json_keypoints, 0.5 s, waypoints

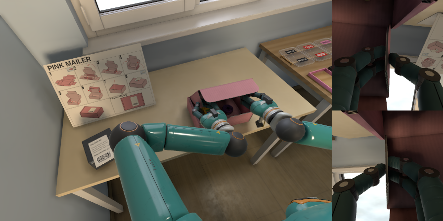R 586 -114 132, 96 2 -29, 0 100 4, 0, tips 0 -9 145, 12 7 146, -12 6 146. L 572 89 134, 95 12 -29, -14 99 -5, 0, tips 0 8 145, 12 -8 146, -12 -7 146. Base. Camera 156 255 657, 62 -4 -78, -16 -98 -8
{"right": {"points": [471.4, -115.4, 167.2, 586.3, -123.6, 132.1, 586.2, -103.6, 132.9], "thumb": [0.0, -9.4, 144.9], "index": [11.5, 6.6, 146.1], "middle": [-11.5, 6.2, 145.9]}, "left": {"points": [457.7, 74.6, 169.2, 570.2, 98.6, 133.8, 573.0, 78.8, 134.7], "thumb": [0.0, 8.0, 145.4], "index": [11.5, -8.3, 146.1], "middle": [-11.5, -6.7, 146.1]}, "base": [0.0, 0.0, 0.000]}

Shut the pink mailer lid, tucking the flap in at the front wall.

{"right": {"points": [469.3, -115.2, 163.0, 584.9, -126.3, 130.0, 584.7, -100.5, 130.8], "thumb": [0.0, -13.7, 145.3], "index": [11.5, 10.6, 146.1], "middle": [-11.5, 10.7, 145.9]}, "left": {"points": [455.8, 74.1, 165.3, 568.8, 100.8, 132.3, 572.2, 75.4, 133.4], "thumb": [0.0, 12.4, 145.8], "index": [11.5, -12.6, 146.4], "middle": [-11.5, -10.9, 146.2]}, "base": [0.1, 0.0, 0.000]}
